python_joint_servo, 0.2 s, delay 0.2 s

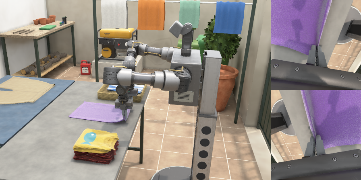R joints 97 14 -110 116 -66 2 100, 415 -83 46, -7 7 -100, 100 0 -7, 5. L joints 98 18 -111 118 -66 1 98, 416 113 46, -6 -7 -100, -100 0 6, 4. Torso joints 688. Base. Camera 62 1799 923, 16 -92 -37, -98 -17 1
right.servo_j([1.691, 0.246, -1.917, 2.017, -1.154, 0.028, 1.747])
right.gripper.move(0.005)
left.servo_j([1.705, 0.321, -1.942, 2.068, -1.145, 0.009, 1.714])
left.gripper.move(0.004)
torso.move(0.688)
base.move(0.000, 0.000, 0.000)

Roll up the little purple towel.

right.servo_j([1.675, 0.245, -1.912, 1.868, -1.163, 0.239, 1.608])
right.gripper.move(0.000)
left.servo_j([1.689, 0.316, -1.936, 1.913, -1.154, 0.232, 1.572])
left.gripper.move(0.000)
